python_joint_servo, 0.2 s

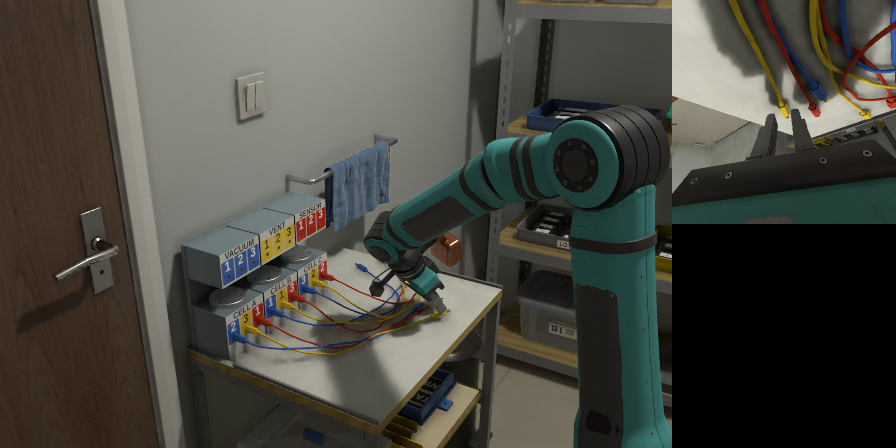R joints 6 6 120 -38 62 114, 619 -178 32, -9 -53 -84, 99 -17 0, 20. Base. Camera -283 763 769, 74 -55 -39, -61 -79 -2
arm.servo_j([0.101, 0.106, 2.089, -0.655, 1.090, 1.997])
arm.gripper.move(0.020)
base.move(0.000, 0.000, 0.000)

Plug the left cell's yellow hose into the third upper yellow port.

arm.servo_j([0.101, 0.113, 2.094, -0.659, 1.081, 2.005])
